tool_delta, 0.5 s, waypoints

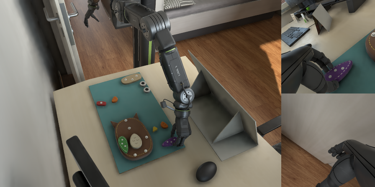R -383 882 1570, 27 96 8, -90 28 -34, 81, tips 13 -10 103, 18 89 104, 3 90 105, -11 90 102, -24 88 86. L 147 800 461, -23 97 -7, -24 1 97, 26, tips 13 -18 104, 20 -58 105, 5 -57 104, -8 -34 50, -18 -34 45. Base. Camera 1571, 0 74 67, 100 0 0

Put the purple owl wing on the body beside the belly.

R500500500 L543515454513500444482t500494499i500504500m500503500r500500498l500499497
